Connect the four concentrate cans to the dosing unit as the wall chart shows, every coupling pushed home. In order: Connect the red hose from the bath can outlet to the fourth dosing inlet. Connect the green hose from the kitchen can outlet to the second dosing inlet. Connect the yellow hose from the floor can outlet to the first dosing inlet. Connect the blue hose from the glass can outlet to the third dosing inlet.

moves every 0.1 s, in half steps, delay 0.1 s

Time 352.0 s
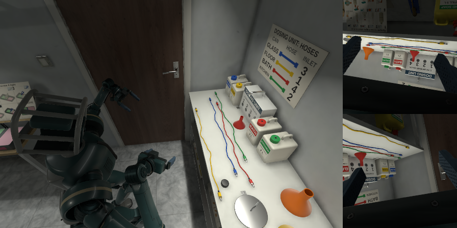C544 R471665352533563571409501541110e468684263 L420672455570566472538500593110e333694470

hold
R500498500 L500498500
R500490500e500490500 L500490500e500490500
R500480500e500480500 L500480500e500480500
R500470500e499468498 L500468500e500470500
R500462500e500462500 L500462500e500462500
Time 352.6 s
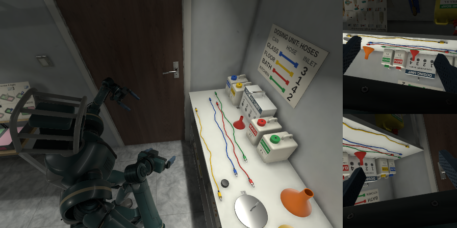C544 R471662352533563571409501541110e468682263 L420670455570566472538500593110e333691470

R500452500e502454504 L500452500e501452502
R500444500e506448506 L500444500e500446504
R500448500e504450503 L500450500e502450504
R500456500e500456500 L500458500e500458500
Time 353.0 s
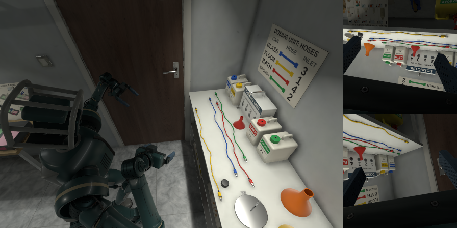C544 R472651352533563571409501541110e469670263 L420659455570566472538500593110e333679471

R500458500e499458498 L500460500e499458498
R500458500e500458500 L500456500e500456500
R500456500e501458502 L500456500e501456502
R500458500e500458500 L500458500e500458500
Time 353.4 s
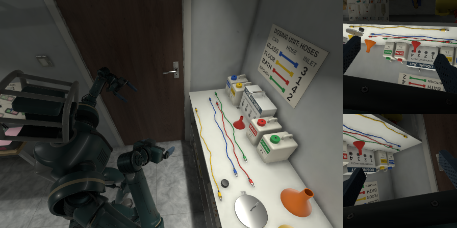C544 R471643352533563571409501541110e469664263 L420651455570566472538500593110e333673471

R500460500e499460498 L500460500e499460498
R500458500e499458498 L500458500e500458500
R500460500e500458500 L500460500e500460500
R500460500e500460500 L500462500e500462500
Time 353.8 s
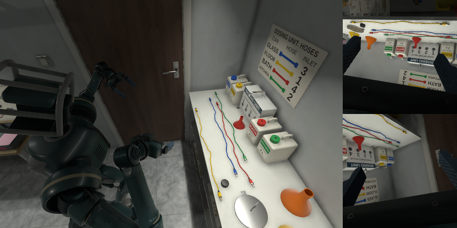C544 R471634352533563571409501541110e469655263 L420642455570566472538500593110e333664471

R500462500e500462500 L500462500e499462498
R500460500e500460500 L500460500e500460500
R500460500e500460500 L500460500e500460500
R500460500e500460500 L500460500e500460500
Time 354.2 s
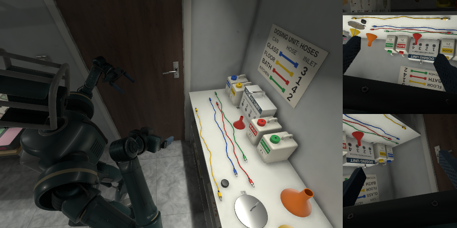C544 R471626352533563571409501541110e469646263 L420634455570566472538500593110e333655471

R500460500e500460500 L500460500e500460500
R500462500e500462500 L500462500e500462500
R500464500e500464500 L500464500e500464500
R500464500e500464500 L500464500e500464500
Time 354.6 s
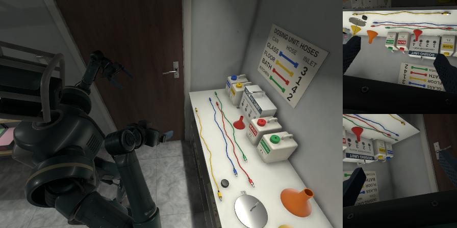C544 R471618352533563571409501541110e469638263 L420625455570566472538500593110e333647471

R500464500e500464500 L500464500e500464500
R500464500e500464500 L500464500e500464500
R500466500e497466499 L500466500e501466497
R500472500e493468495 L500472500e499470494
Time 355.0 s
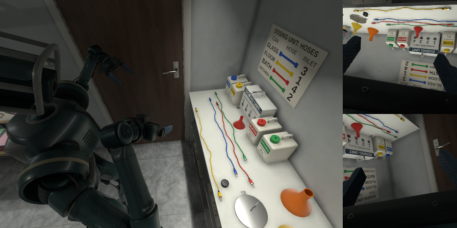C544 R471610352533563571409501541110e469630263 L420618455570566472538500593110e333639471

R500480500e494476494 L500480500e499480494
R500492500
hold
hold
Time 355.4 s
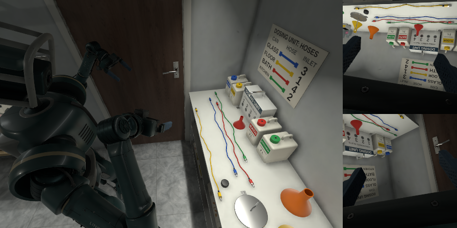C544 R471606352533563571409501541110e468626263 L420614455570566472538500593110e333635470

hold
hold
R485516515511496528460 L518510479473502496460
R469534531522492561460 L536520458447502495460
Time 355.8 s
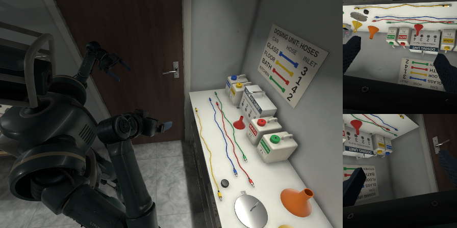C544 R470607353528563573409494540106e467627263 L421614453570563467538506592106e333636469

R466540537528492580460 L547524449428502494460
R468532533531494586460 L548520446422500495460
R473522526533498589460 L547514449418500497460
R482514517535502593460 L549508453418498499460
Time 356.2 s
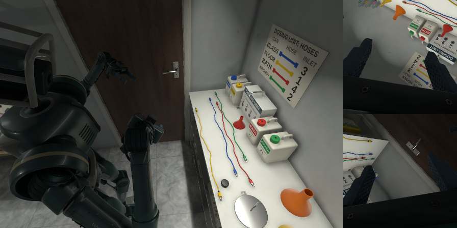C544 R463614360489550586430435529070e460643264 L431618442571535439540552576070e336648463

R496508509535504593464 L550504462419498501464
R509504504532508592500e431576511 L550502466418496504500
R523504496531510590500e425570513 L550502475419496506500
R536506487533514589500e420564512 L551504481419496506500
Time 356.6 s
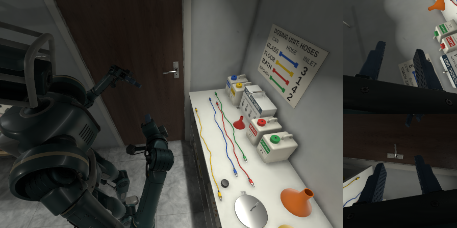C544 R464615361472518594481403513039e449656265 L440619436572501430537584540039e339657456

R549512478533516589500e416558509 L554508486421494509500
R559516470531518590500e414550510 L556512490420494512500
R570524462533522589500e414542510 L558516493419496515500
R580534454533524589500e414536510 L562522496422496515500
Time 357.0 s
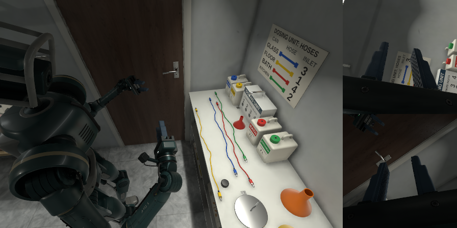C544 R475618356486480597545412488034e432668268 L451621433575468442530594486034e345669443

R587550443534526587500 L566530496424496519500
R591562432533530585500 L570540494424496523500
R592576422535534586500 L574548489423496526500
R591586416535536586500 L576556486427496529500
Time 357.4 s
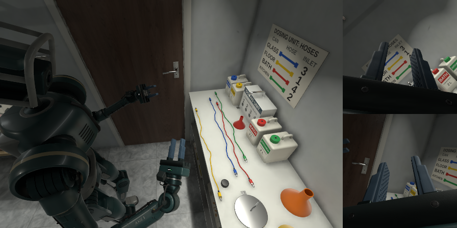C544 R493629343526460588582461458034e414674269 L466628432582454467517576437034e351676430

R585598410533538582500e438506507 L578564480430496531500
R583610405535540581500e447500499 L580572472431496536500
R574620402537542580500e458494486 L584580461434496538500
R565624403534544579500e476486468 L583584452439498542500
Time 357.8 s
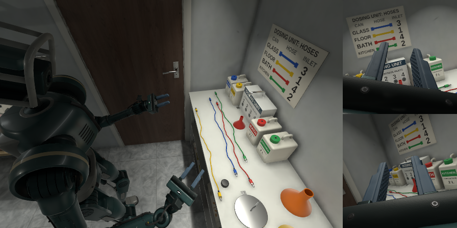C544 R511651324570469565571523434034e401675270 L482642427593463491506537407034e358679422

R555628409533546578500 L579588441443500547500
R545626419533548573500 L574592435450500550500
R533618434529546571500 L565592428459500554500
R523610446527544567500 L556588426467502557500
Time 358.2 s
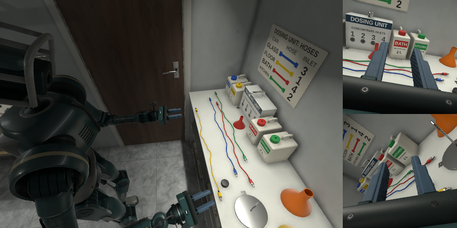C544 R521678305594504533521568430034e399671261 L499660414600495501501498400034e370676429

R515596460523542563500 L546580429476502556500
R506580474518538558500 L534572433482504555500
R500562487514534554500 L523564442488504554500
R494548494510532552500 L513556449493502554500
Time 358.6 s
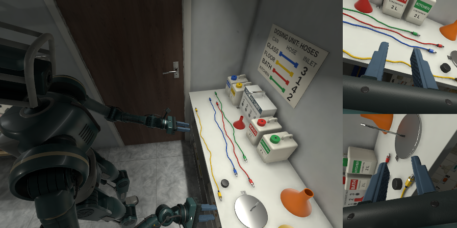C544 R523697298590542509470576443034e410665252 L508677400594534497504482402034e387670433

R491532500505532547500 L505546459499502553500
R486516503501530543500 L496538468502504549500
R481504503499526539500 L488530477505504547500
R479492503495524537500 L482520485509502545500
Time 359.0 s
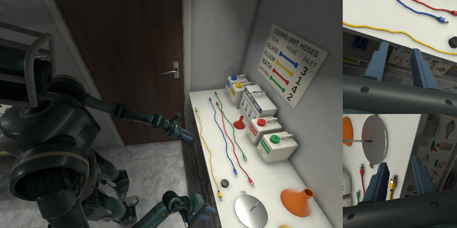C544 R521702298572569492435562456034e421665256 L508686392576565496508484402034e401664430

R478484498493524533500 L480512493510502543500
R476476497491524530500 L478506498510502540500
R476470493489522526500 L477502504511500537500
R475470491487518523500 L478498505511500533500
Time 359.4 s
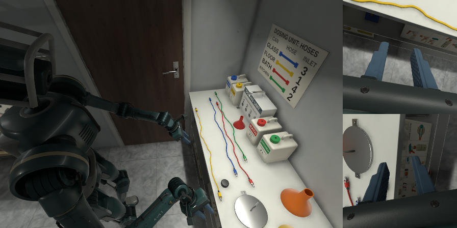C544 R516698297552582477416543466034e429667263 L504689390553585501510494401034e410658427

R485482492492512514500 L484496504509500520500
R494494497e512494500
hold
hold
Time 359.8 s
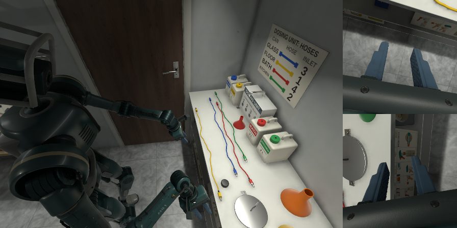C544 R514695296543585470411534470034e434666266 L501688391542591505511501401034e414654424

hold
B504502499
B511506496
B520510493
B529514490
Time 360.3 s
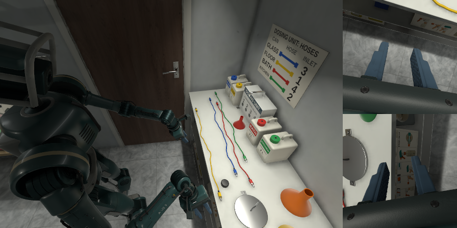C544 R515695297543585469411534471034e436666269 L503688392542590505510501401034e418654428

B537518488
B543521486
B549524484
B554526482
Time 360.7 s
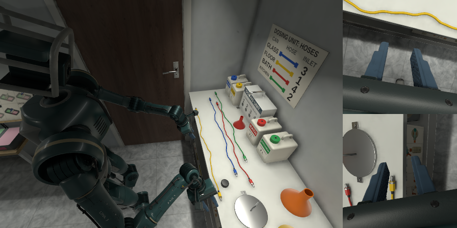C544 R524695304542585468410534473034e443666277 L515688399542591504507501400034e429654436

B559528480
B562529479
B564531479
B564531479
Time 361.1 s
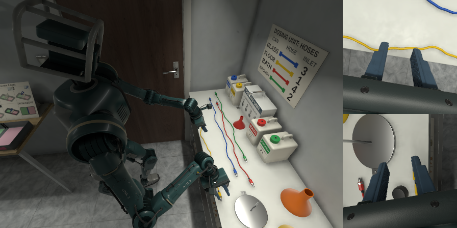C544 R539695315540585466409534478034e457666292 L536688411542591501501501400034e453654452

B565532478
B563530479
B562529479
B558528481
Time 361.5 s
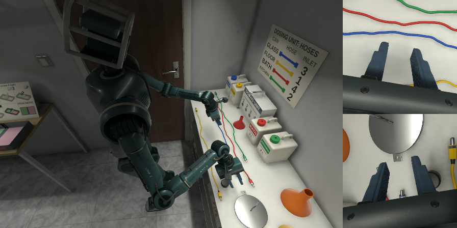C544 R560695328538585463407534485034e479666313 L563688424542591498494500400034e486654473

R500500500 B552526482
B547523484
B542520486
B535517489
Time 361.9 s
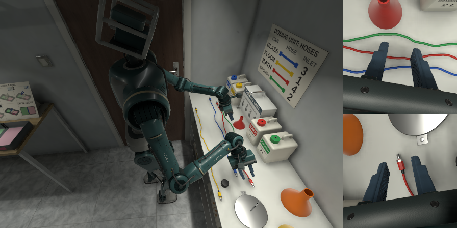C544 R575695336536585461407534490034e492666324 L583688431542591496489500401034e507654484

B526513491
B518509494
B509505497
hold
